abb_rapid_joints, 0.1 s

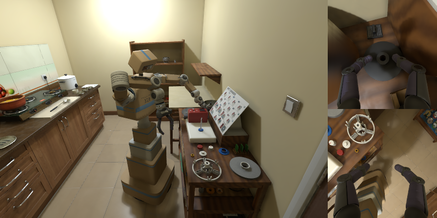R joints 146 40 -131 123 -71 12 -81, 400 -339 282, 31 -15 -94, -43 -90 0, 59, tips 0 -38 146, 0 38 147. L joints 85 47 -126 73 -15 -19 -146, 584 448 27, 66 9 -74, 13 -99 0, 47, tips 0 32 146, 0 -32 146. Torso joints 477. Base. Camera 732 -1087 822, -38 82 -43, 91 41 -4
T_ROB_R: MoveAbsJ [146.3,40.2,-130.6,123.4,-71.0,12.4,-81.2], vmax, fine, tool0;
T_ROB_R: g_MoveTo 59.5;
T_ROB_R: Set_thumb [0.0,-38.4,146.3];
T_ROB_R: Set_index [0.0,37.7,146.7];
T_ROB_L: MoveAbsJ [84.8,47.3,-126.4,73.5,-14.7,-19.1,-146.2], vmax, fine, tool0;
T_ROB_L: g_MoveTo 47.4;
T_ROB_L: Set_thumb [0.0,32.1,146.0];
T_ROB_L: Set_index [0.0,-31.9,146.5];
Set_torso [477.4];
Set_base [0.0,0.0,0.0];

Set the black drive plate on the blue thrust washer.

T_ROB_R: g_MoveTo 60.1;
T_ROB_R: Set_thumb [0.0,-39.1,146.3];
T_ROB_R: Set_index [0.0,37.9,146.7];
T_ROB_L: MoveAbsJ [83.7,46.7,-126.4,72.5,-13.7,-19.0,-146.2], vmax, fine, tool0;
T_ROB_L: g_MoveTo 47.9;
T_ROB_L: Set_thumb [0.0,32.3,146.1];
T_ROB_L: Set_index [0.0,-31.9,146.3];
